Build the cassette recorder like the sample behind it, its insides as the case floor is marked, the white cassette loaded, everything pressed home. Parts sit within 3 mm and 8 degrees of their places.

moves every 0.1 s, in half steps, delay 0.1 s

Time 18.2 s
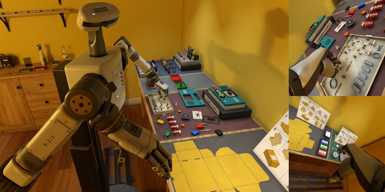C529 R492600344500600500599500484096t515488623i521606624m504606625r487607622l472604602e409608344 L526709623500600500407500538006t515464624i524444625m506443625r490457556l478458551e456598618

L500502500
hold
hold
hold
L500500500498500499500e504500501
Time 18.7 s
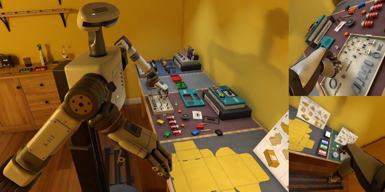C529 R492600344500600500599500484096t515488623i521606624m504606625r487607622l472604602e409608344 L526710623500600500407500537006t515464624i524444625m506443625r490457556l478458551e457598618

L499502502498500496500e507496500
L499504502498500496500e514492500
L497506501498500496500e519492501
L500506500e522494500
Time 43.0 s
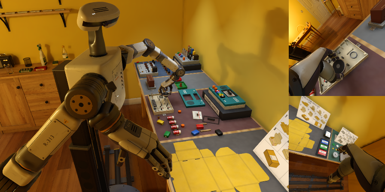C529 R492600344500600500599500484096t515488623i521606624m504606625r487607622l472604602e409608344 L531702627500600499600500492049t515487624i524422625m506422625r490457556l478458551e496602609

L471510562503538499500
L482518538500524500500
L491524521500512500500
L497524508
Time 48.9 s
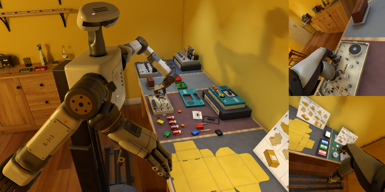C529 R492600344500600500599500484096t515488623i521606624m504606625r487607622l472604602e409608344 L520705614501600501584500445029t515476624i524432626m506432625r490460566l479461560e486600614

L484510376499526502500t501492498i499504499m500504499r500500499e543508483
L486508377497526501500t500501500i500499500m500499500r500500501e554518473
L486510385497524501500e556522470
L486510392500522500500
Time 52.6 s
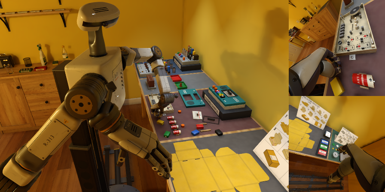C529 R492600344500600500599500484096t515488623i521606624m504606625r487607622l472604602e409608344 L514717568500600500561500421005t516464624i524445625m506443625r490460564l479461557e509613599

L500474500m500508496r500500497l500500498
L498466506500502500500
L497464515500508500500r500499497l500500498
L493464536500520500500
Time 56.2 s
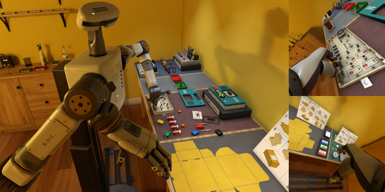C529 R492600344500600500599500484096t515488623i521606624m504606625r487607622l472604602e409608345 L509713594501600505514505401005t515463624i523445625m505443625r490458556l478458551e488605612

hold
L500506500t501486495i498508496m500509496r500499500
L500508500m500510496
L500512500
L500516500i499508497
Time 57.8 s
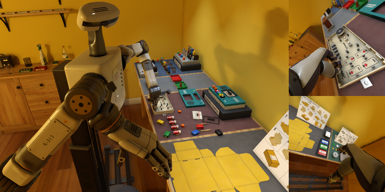C529 R492600344500600500599500484096t515488623i521606624m504606625r487607622l472604602e409608345 L509715595501600503514503401008t514466624i524444624m506442625r490457556l478458551e487605612

L500492500t500506500i500491500m500492500r500500504l501503503
L499482502t500503500i500493501m501495500r500501504l500501504
L499474502i500497501m501499500r500501503l500501503
L499476502r500503504l501501505
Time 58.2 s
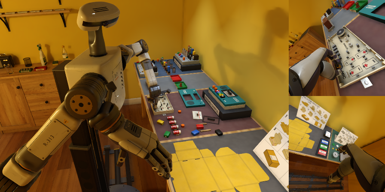C529 R492600344500600500599500484096t515488623i521606624m504606625r487607622l472604602e409608344 L509712595501600503514503401022t514471624i524434625m506434625r490458560l478460554e486604613

L500484500r500502504
Ll501500504
Lr500500502
Lr500500502
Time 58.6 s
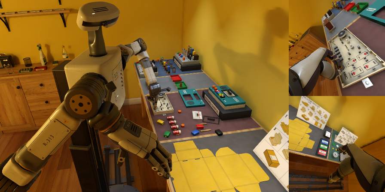C529 R492600344500600500599500484096t515488623i521606624m504606625r487607622l472604602e409608345 L509709595501600503514503401022t515471624i524434625m507435625r490460564l479461559e484602614

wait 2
L500500500t505499501i500496501m500499501
Lt528486497i502477501m500486504r500500505l500500501
Lt546468485i503453494m500462504r498490535l500500514
Lt544451469i502435475m499434491r494448553l493479540
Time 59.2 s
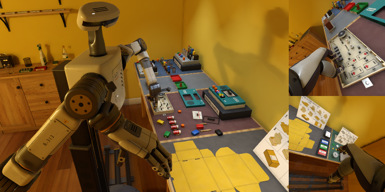C529 R492600344500600500599500484096t515488623i521606624m504606625r487607622l472604602e409608345 L509709595501600503514503401027t533464624i525419627m507426628r490461570l479461561e484602614

Lt519445458m498435478r493405529l483436536
Lt496455463i499475482r495414499l479423511
Lt491475478i500491491r499453482l488441485
Lt495492493i499499500m499497498r500487491l497477485
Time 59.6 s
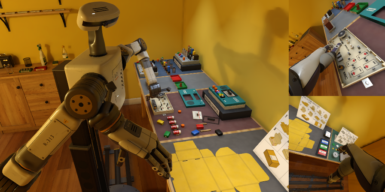C529 R492600344500600500599500484096t515488623i521606624m504606625r487607622l472604602e409608345 L509709595501600503514503401029t564402578i526362602m505354609r483368609l460392598e484602614

Lt500508507i494522517m499517511r500506504
Lt493522514i490555528m499570514r502546516l502518512
Lt482534513i493579520m501597481r505586495l511561511
Lt469542501i498569505m502575454r507582457l517576482
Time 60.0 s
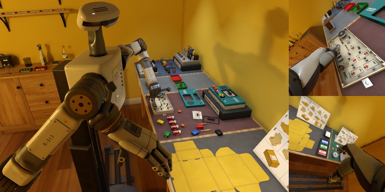C529 R492600344500600500599500484096t515488623i521606624m504606625r487607622l472604602e409608345 L509709595501600503514503401000t556413587i518398625m504403625r484394619l461392597e484602614

Lt471535493i501538497m502531456r506546452l513555461
Lt480522495l509518463
Lt491510496i500502499m501501494r500502492l503502484
Lt496502496i500503499m500500497r500500494l501500494
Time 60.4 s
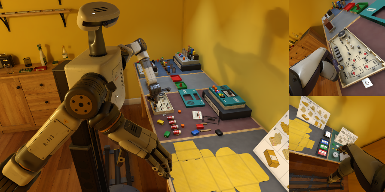C529 R492600344500600500599500484096t515488623i521606624m504606625r487607622l472604602e409608345 L509709595501600503514503401000t524454585i517449625m506456576r490460572l477461563e484602614

L500500500504500501500t499501498
L499500497513500502500t499500498r500499497
L497504493526500505500t499500498
L496506488540500508500t499500498
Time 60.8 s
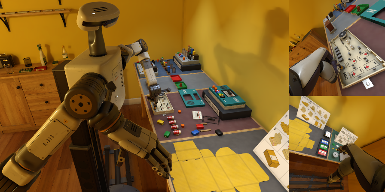C529 R492600344500600500599500484096t515488623i521606624m504606625r487607622l472604602e409608345 L509709595501600509514509401000t522456582i517453624m506456574r490460566l478461560e486603613

L497510486545500508500
L498514489536500507500e572552450
L499516494523498506500e546536463
L500518500e524522478
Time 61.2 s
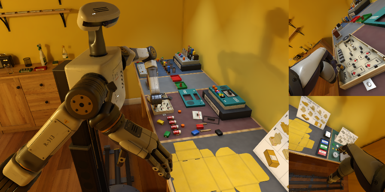C529 R492600344500600500599500484096t515488623i521606624m504606625r487607622l472604602e409608345 L508711593495594535513535407000t521456580i517453624m506456574r490460566l478461560e500614605

L499520502503500499500
L499520502
L499518502
hold
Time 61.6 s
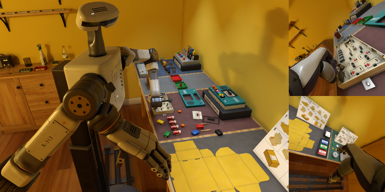C529 R492600343500600500599500484096t515488623i521606624m504606625r487607622l472604602e409608345 L508712593496592539513539409000t521456580i517451625m506456574r490460566l478461560e503616602

L499516504
L499510504
L499502504
L499490504494500501500
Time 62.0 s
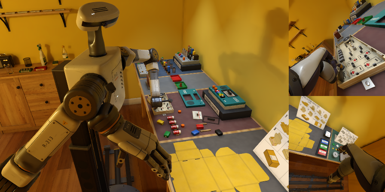C529 R492600343500600500599500484096t515488623i521606624m504606625r487607622l472604602e409608345 L508712593496592539513539409000t521456580i517451625m506456574r490460566l478461560e503617601

L499474504490500501500
L499458504482500498500
L498454503478500497500
L499460502478500497500
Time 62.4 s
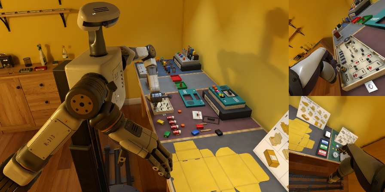C529 R492600344500600500599500484096t515488623i521606624m504606625r487607622l472604602e409608344 L508708594496594533513533406000t521456580i517453624m506456574r490460566l478461560e499611606

L499468502482500498500
L501480503488500497500
L502490501494500498500
hold
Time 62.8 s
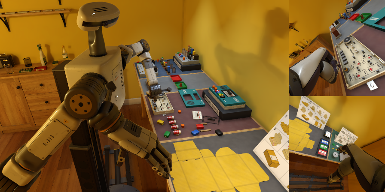C529 R492600344500600500599500484096t515488623i521606624m504606625r487607622l472604602e409608345 L508701594498598520513520403000t521456580i517453624m506456574r490460566l478461560e489604612

L500498500
hold
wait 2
Lt500499507i499490502m500501504
Lt498507528i498472505m499496523
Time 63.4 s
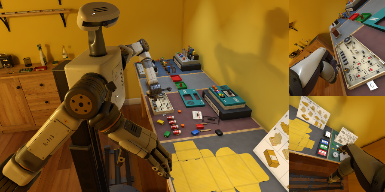C529 R492600344500600500599500484096t515488623i521606624m504606625r487607622l472604602e409608345 L508701594498598519513520403000t521456580i517453624m506456574r490460566l478461560e488603613

Lt495531542i503454503m499473543
Lt494554533i503456499m500448544l501500500
Lt497543515i506469495m501446525
Lt499526500i504484496m501467506
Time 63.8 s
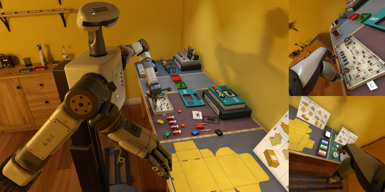C529 R492600344500600500599500484096t515488623i521606624m504606625r487607622l472604602e409608345 L508701594498598519513520403068t516495626i519405627m505419624r490460566l478461560e488603613

Lt500510498i504493498m501484500
hold
Li501500500m500496500
hold
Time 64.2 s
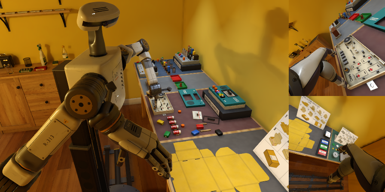C529 R492600344500600500599500484096t515488623i521606624m504606625r487607622l472604602e409608345 L508701594498598519513520403096t515512623i524395624m506394626r490460566l479461560e488603613

Lt500497501i500504501m500503500
L504502493497500501500t500489501i500514501m500512500
L512506486t500489501i500514501
L525510473494500498500t500488500i500511500m500511500
L539516459492500497500t499489500i500510500m500511500
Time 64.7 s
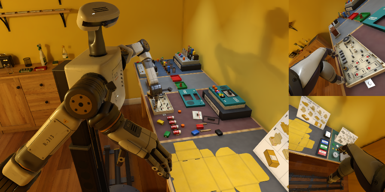C529 R492600344500600500599500484096t515488623i521606624m504606625r487607622l472604602e409608345 L510701592497598518513518403079t516501625i524409626m506405626r490460566l479461560e489603612

L553522442488500499500t499488500i500511500m500512500
L565526428487500498500t500488500i500510500m500512500
L572528421485500497500t500490500i500511500m500512500
L573530419485500497500t500490500i500505500m500511500e568524452
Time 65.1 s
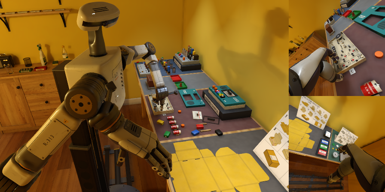C529 R492600344500600500599500484096t515488623i521606624m504606625r487607622l472604602e409608345 L519705581498599511514512402054t515488625i524420626m506418626r490460566l479461560e498608607

L565526428487502498500t500497500i500506500m500506500
L555522438488502499500t500497500m500503500
L535516458491500499500t500499499i500502499m500502499
L522510474494500498500t501493499i500504499m500504499r500500499l500500499
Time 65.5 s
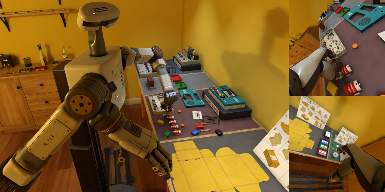C529 R492600344500600500599500484096t515488623i521606624m504606625r487607622l472604602e409608345 L533711565500600502513502401037t515480625i524429626m506428626r490460566l479461560e510612598

L511504488t500499500i500501500m500501500r499500500l501500500
Lt500493499i500503499m500503499r500500499l500500499
L500500500t500501500i500498500m500498500r500500501l500500501
hold
Lt500503501
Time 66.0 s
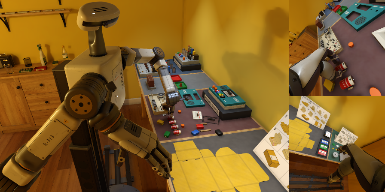C529 R492600344500600500599500484096t515488623i521606624m504606625r487607622l472604602e409608345 L535712563500600500513500401028t515475624i524431625m506431624r490460566l478461559e513614595

Ll501500500
L500504500
L500508500
L500514500
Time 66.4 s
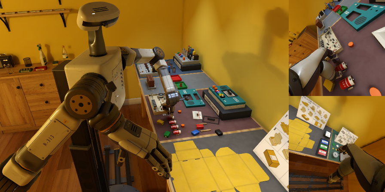C529 R492600344500600500599500484096t515488623i521606624m504606625r487607622l472604602e409608345 L535712563500600500513500401034t515478625i524429625m506429625r490460566l479461560e512614595

L500518500
L500520500
L500518500
L500512500
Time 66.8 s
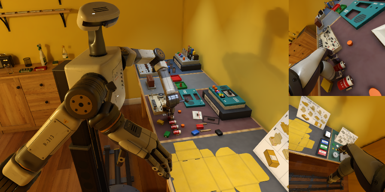C529 R492600344500600500599500484096t515488623i521606624m504606625r487607622l472604602e409608345 L535716563500600500513500401034t515478625i524429625m506429625r490460566l479461560e513616594

L500506500t500494500i500504501m500504501
hold
Lt500494500i500505500m500505500
Lt500495500i500507500m500506500
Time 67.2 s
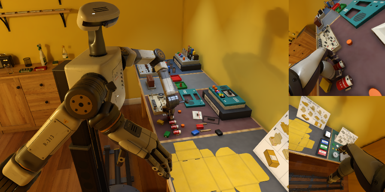C529 R492600344500600500599500484096t515488623i521606624m504606625r487607622l472604602e409608345 L535717563500600500513500401026t515473625i524432626m506432626r490460566l479461560e513616594

Lt500500499i500507500m500506500
Lt500497499i500502499m500501499
Lt501491497i499502498m500501498r500500498l500500498
Lt501486497i499502498m500502498r500500497l500500497
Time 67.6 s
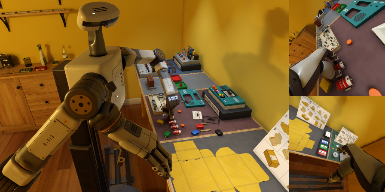C529 R492600344500600500599500484096t515488623i521606624m504606625r487607622l472604602e409608345 L535717563500600500513500401023t515473625i524436626m506435626r490460566l479461560e513616594

Lt501487497i499505499m500504499r500500497l501500497
L500496500m500505498r500500497l501499497
L500490500t501490497i499507498m500506498r500500497
L500480500r500500497l500500498
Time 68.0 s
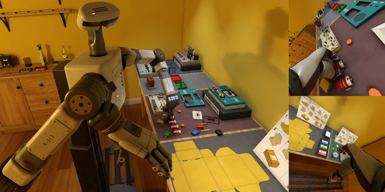C529 R492600344500600500599500484096t515488623i521606624m504606625r487607622l472604602e409608345 L535717562500600500513500401021t515470624i524434626m506434625r490460562l479460556e513616594

L500472500500498500500r500500497l500500498
L499466502499496502500
L498466503499488502500t501488497i499505499m500504498r500499497l500499498
L497470508500474500500
